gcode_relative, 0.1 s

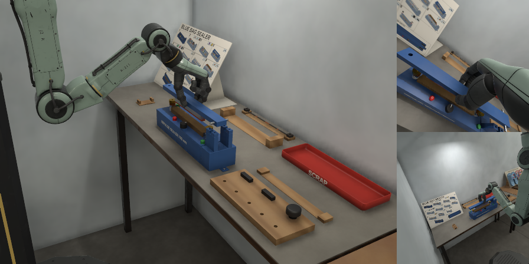R 504 -57 150, 2 0 -100, 100 -9 2, 28, tips 19 34 148, 30 81 150, 8 81 150, -14 52 67. Base. Camera -225 -1154 671, 51 74 -43, 83 -56 2

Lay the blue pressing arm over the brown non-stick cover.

G91 G1 X-0.2 Y-0.2 Z-1.2 A0.4 B1.9 C0.0 S12.6
